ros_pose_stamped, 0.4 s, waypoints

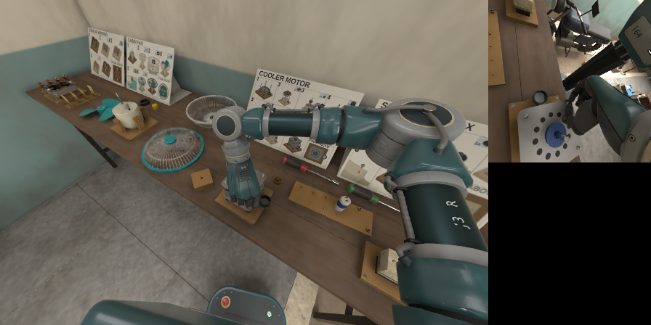R 372 54 117, 11 5 -99, -87 -48 -12, 0, tips 18 36 105, 19 59 108, 6 43 74, -10 40 66, -21 39 59. Base. Camera 129 16 556, 63 13 -76, 20 -98 0
pose: {position: {x: 0.3717, y: 0.0540, z: 0.1169}, orientation: {x: -0.860, y: 0.506, z: -0.035, w: 0.050}}
gripper: {position: 0.0001}
thumb: {thumb_x: 0.0179, thumb_y: 0.0363, thumb_z: 0.1054}
index: {index_x: 0.0185, index_y: 0.0594, index_z: 0.1078}
middle: {middle_x: 0.0061, middle_y: 0.0433, middle_z: 0.0739}
ring: {ring_x: -0.0099, ring_y: 0.0401, ring_z: 0.0660}
little: {little_x: -0.0210, little_y: 0.0394, little_z: 0.0591}
base: {forward: 0.0000, left: 0.0000, turn_left: 0.000}

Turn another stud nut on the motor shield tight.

pose: {position: {x: 0.3744, y: 0.0534, z: 0.1173}, orientation: {x: -0.531, y: 0.845, z: -0.003, w: 0.061}}
gripper: {position: 0.0000}
thumb: {thumb_x: 0.0191, thumb_y: 0.0482, thumb_z: 0.0989}
index: {index_x: 0.0205, index_y: 0.0453, index_z: 0.1008}
middle: {middle_x: 0.0061, middle_y: 0.0433, middle_z: 0.0683}
ring: {ring_x: -0.0099, ring_y: 0.0400, ring_z: 0.0606}
little: {little_x: -0.0211, little_y: 0.0394, little_z: 0.0557}
base: {forward: 0.0001, left: -0.0001, turn_left: 0.000}
